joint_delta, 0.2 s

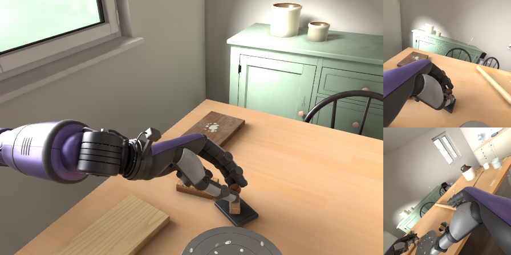R joints 13 25 -12 137 43 -56 76, 646 -95 261, 15 95 -27, 99 -16 -1, 168, tips 26 -18 216, 37 182 218, 7 183 219, -22 184 213, -49 181 180. L joints 4 54 -14 129 4 -65 122, 751 487 84, 67 -41 -62, -52 -85 0, 17, tips 26 -58 217, 42 -102 220, 11 -101 219, -18 -75 98, -39 -73 89. Torso joints 397. Camera 528 -80 632, 18 83 -52, 97 -23 -3

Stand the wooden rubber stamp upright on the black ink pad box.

L499503497499498501505485t501491498i498507498m500503499r499500500l501500500
